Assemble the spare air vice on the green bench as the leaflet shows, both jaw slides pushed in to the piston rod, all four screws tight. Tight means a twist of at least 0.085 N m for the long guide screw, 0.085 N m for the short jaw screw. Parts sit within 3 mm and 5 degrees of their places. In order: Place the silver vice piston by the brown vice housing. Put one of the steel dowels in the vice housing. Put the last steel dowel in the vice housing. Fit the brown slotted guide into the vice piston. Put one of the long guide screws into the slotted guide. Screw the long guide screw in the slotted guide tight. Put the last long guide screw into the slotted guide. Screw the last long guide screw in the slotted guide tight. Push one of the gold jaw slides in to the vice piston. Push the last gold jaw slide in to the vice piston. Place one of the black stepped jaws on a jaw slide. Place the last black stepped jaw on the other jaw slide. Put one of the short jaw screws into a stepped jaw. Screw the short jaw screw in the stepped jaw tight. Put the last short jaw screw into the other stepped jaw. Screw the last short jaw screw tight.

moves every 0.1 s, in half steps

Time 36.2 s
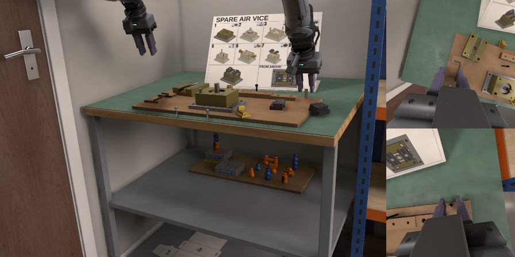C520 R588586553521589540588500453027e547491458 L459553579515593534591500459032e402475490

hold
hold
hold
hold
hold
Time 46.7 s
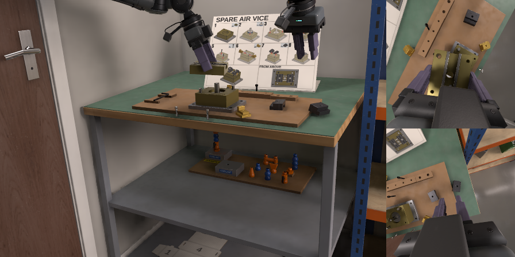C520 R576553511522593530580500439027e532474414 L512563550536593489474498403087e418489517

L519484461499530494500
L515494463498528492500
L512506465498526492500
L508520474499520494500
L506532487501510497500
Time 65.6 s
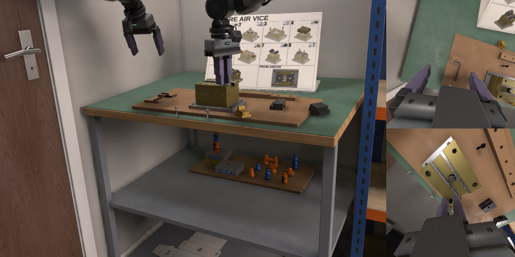C520 R519572529500600500577500563016e563489458 L459553579516593534591500459094e400474491

R500500500500394500500
R501500502500394500500
R501500502500392500500
R500500500500392500500
R500500500500392500500
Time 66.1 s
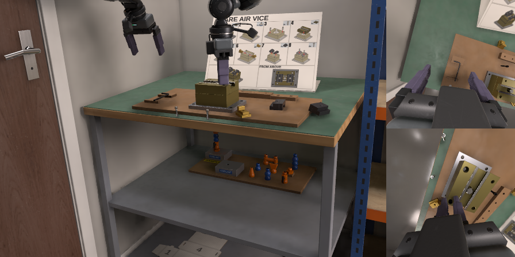C520 R519572529500600500485500599016e574485474 L459553579516593534591500459094e399474491

R500500500500392500500
R500500500500392500500
R500500500498392501500
R500500500498394501500
R501500502500394500500
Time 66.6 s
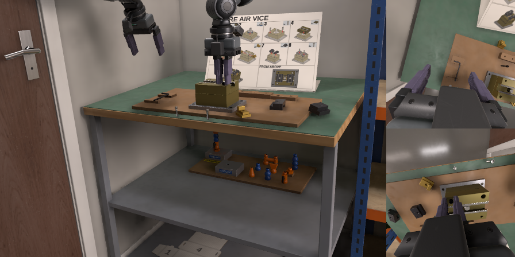C520 R519572529500600500407500538016e582478491 L459553579516593534591500459094e399474491

R498500501501392502500
R498498501501390502500
R500498500500392500500
R500500500500400500500
R500500500500438500500
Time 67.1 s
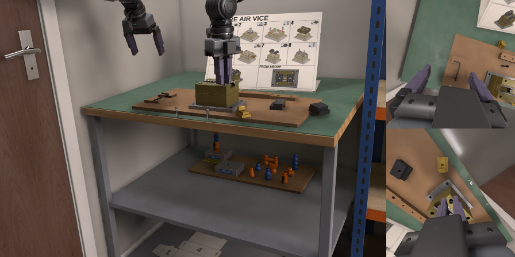C520 R519572529500600500414500449016e584469506 L459553579516593534591500459094e399474491

R500500500500478500500
hold
R500500500
R500500500500502500484
hold
hold
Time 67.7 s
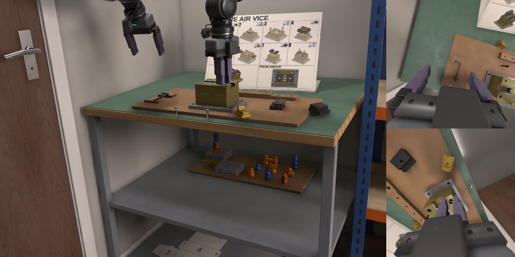C520 R519572529500600500425500434016e584468507 L459553579516593534591500459094e400474491

hold
hold
hold
R501500502500508500500
R501500502500546500500
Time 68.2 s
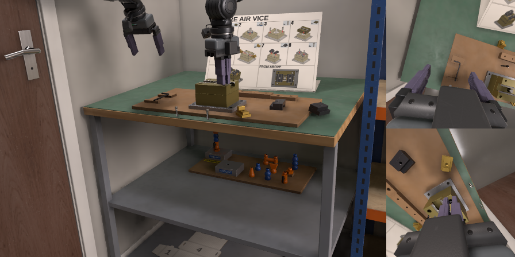C520 R519572528499600500423500436009e584468507 L459553579516593534591500459094e400474491

R501500502500586500500
R501500502500604500500
R501500502500610500500
R501500502500608500500
R501500502500608500500
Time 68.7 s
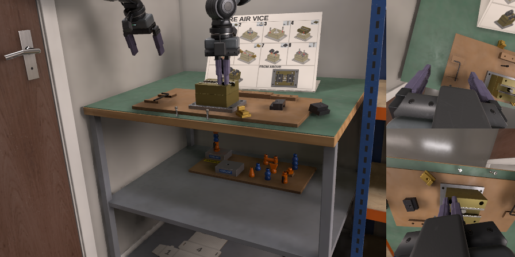C520 R519572528500600500406500534009e583477493 L459553579516593534591500459094e400474491

R501500502500608500500
R500500500498608501500
R500500500498610501500
R500500500499610498500
R500500500499608498500
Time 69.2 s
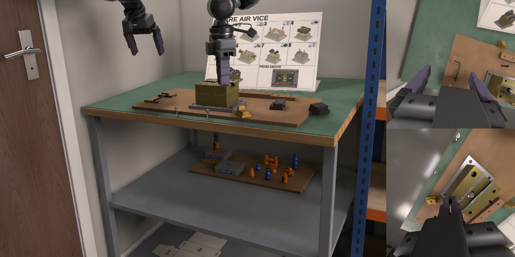C520 R519572529500600500482500598009e576484477 L459553579516593534591500459094e400474491

R500500500500606500500
R500500500498608501500
R500500500498608501500
R500500500500608500500
R500500500500608500500
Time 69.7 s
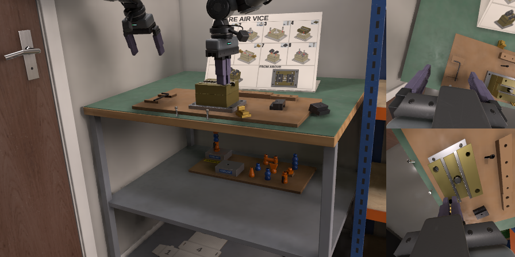C520 R519572529500600500575500566009e564489461 L459553579516593534591500459094e400474491

R500500500498608501500
R500500500498608501500
R500500500500608500500
R500500500500608500500
R500500500498608501500
